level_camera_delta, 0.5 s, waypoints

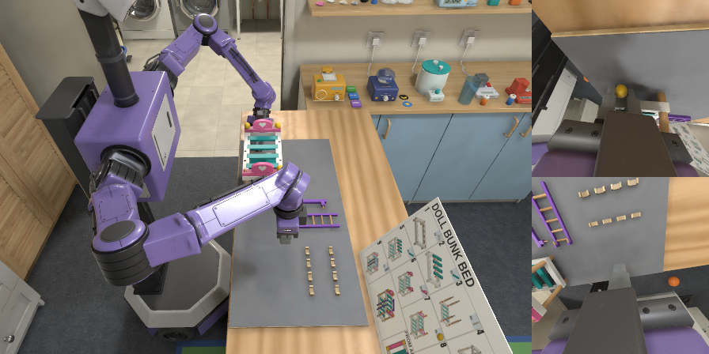R 42 736 482, 0 100 0, 1 0 -100, 0. L -46 885 1000, -15 82 -56, 97 0 -26, 20. Base. Camera 926, -1 72 69, 100 1 0

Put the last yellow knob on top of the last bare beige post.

R500500500 L535380519500540500480 B500500500
